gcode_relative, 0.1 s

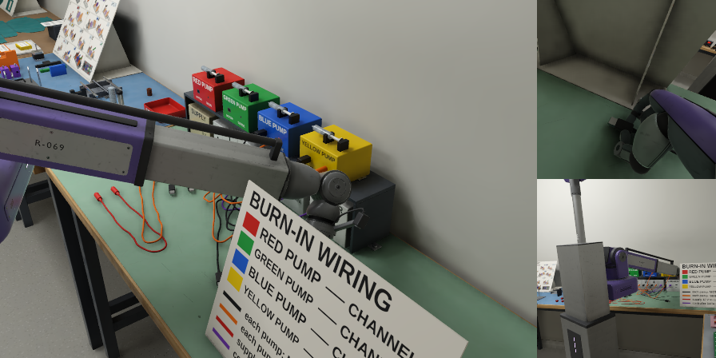R 667 -169 807, 18 -36 -91, -90 -44 -1, 0, tips 18 35 104, 19 59 103, 7 32 73, -8 28 66, -17 31 58. Base. Camera 443 -879 1530, 16 84 -51, 98 -19 -1

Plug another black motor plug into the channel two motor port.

G91 G1 X-5.3 Y13.2 Z11.5 A0.7 B0.1 C4.0 S0.0
M100 (thumb) -0.5 -4.9 3.6
M100 (index) -1.4 4.3 3.8
M100 (ring) 0.1 -0.1 -2.5
